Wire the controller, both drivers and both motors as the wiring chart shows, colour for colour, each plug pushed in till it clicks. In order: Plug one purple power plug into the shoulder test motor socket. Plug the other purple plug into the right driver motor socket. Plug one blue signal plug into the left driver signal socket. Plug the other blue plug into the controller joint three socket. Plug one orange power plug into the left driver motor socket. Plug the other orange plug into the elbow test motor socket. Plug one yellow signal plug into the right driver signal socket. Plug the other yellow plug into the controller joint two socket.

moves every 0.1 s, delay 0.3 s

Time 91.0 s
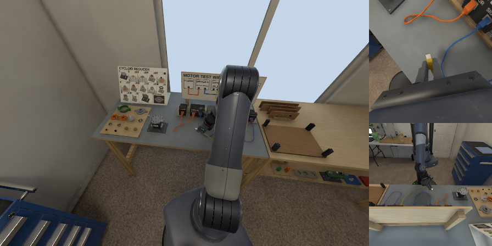C548 R529675392466590526557498582014e538550331

R520500515500518500500
R520500515500518500500
R520500515500518500500
R520500515500518500500
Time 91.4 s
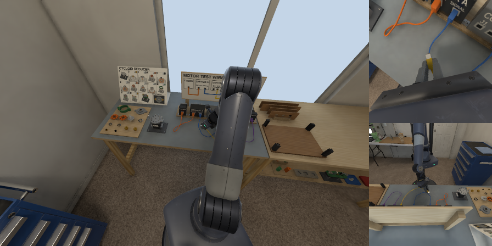C548 R537675398473590534577499564014e541551332

R520499515500518500500
R520499514500518501500
R520500514500518501500
R519501514500518500500
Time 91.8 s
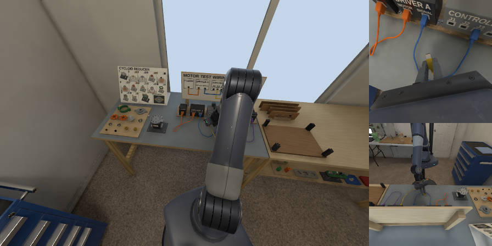C548 R546675405484590540591499540014e542553334

R518502515500518500500
R514506516500518500500
R510509516500517500500
R505508515500514500500
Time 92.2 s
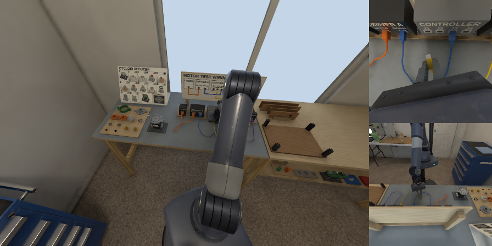C548 R555676411494590543599499514014e543555336

R503507513500510501500
R501504509500506501500
R501500505
hold
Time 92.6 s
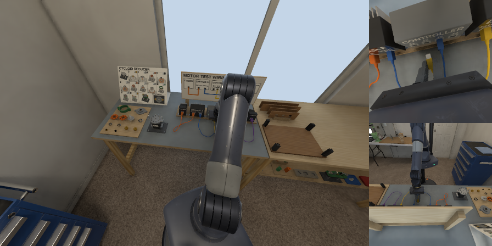C548 R560679418505590542599499490014e543560340

hold
R500500499
hold
hold
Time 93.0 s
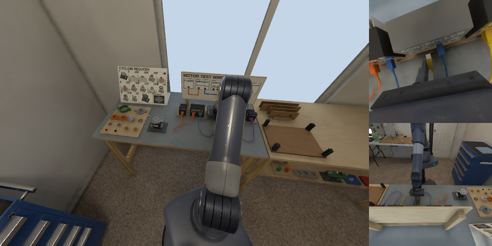C548 R561680421507590542599500485014e543563342

R500498501
R500498504
R500499505
R500499505
R500498505
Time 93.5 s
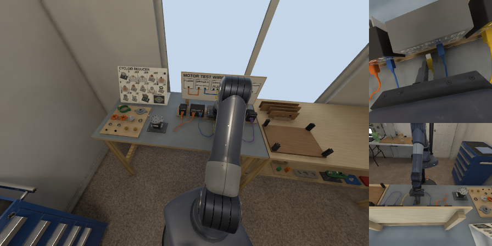C548 R561680422507590542599500485014e543563342

R500499505
R501499505
R501499505
R500499505
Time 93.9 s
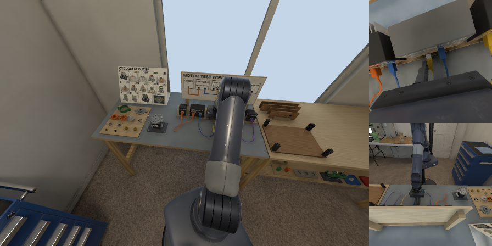C548 R561680424507591542599500485014e543564343

R500499506
R500499508
R500499508
R501499510
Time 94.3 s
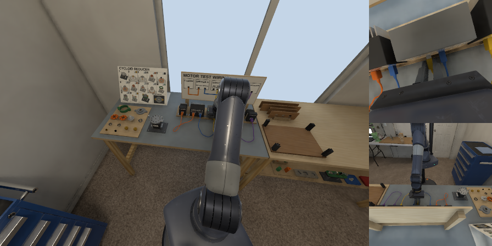C548 R561680426507591541599500484014e543565344

R501499511
hold
R500499504
R499499502
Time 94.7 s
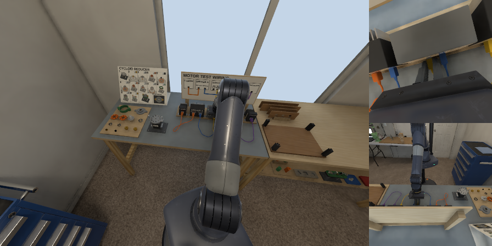C548 R562680428506591541599500484014e543567345

R499499499
R499499497
R499499497
R499499497
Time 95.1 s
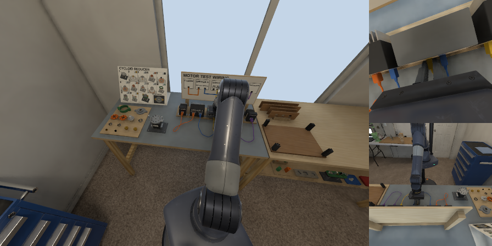C548 R562680428507591541599500484014e543567345

hold
hold
R500499499500500500500
hold
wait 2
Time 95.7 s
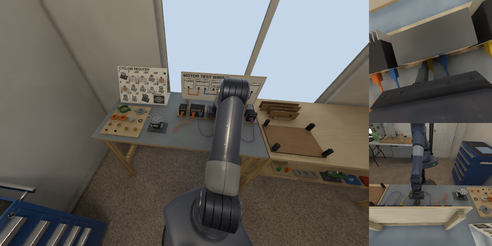C548 R562680428507590542599500484014e543566344

R500499498500500500511
hold
hold
hold
R500498499
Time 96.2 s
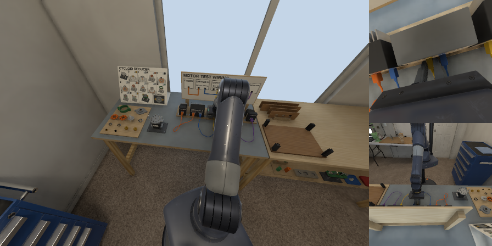C548 R562680427507590542599500484022e543566344

R499494496
R498489493
R498482488
R498475483500499500509
R497470477
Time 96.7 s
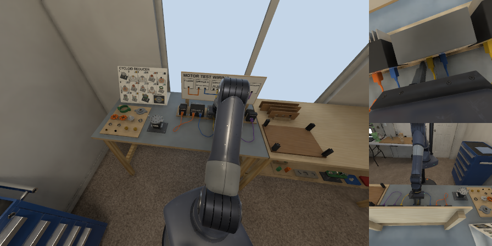C548 R562679427507590542599500484025e543565344

R497468471499500500516
R497468467
R496469465500500500514
R496470466
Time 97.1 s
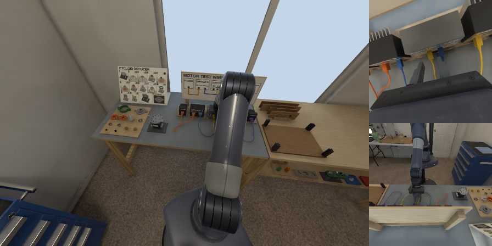C548 R560669420507590542599500485034e541556337

R497475471500500500505
R498481479
R499489487
R500495494
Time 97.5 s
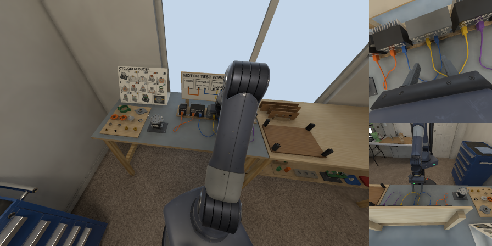C548 R558656406507590542599500485056e539542323

hold
hold
hold
hold
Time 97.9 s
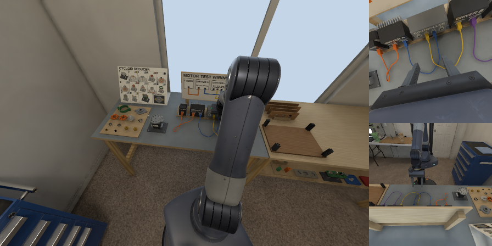C548 R557650400507590542599500485060e537538316

hold
hold
hold
hold
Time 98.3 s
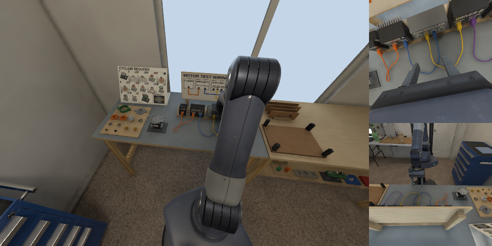C548 R557650400507590542599500485060e537538316

hold
hold
hold
hold
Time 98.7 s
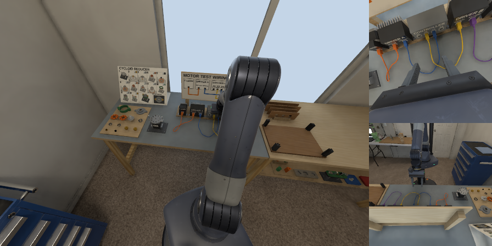C548 R557650400507590542599500485060e537538316

done
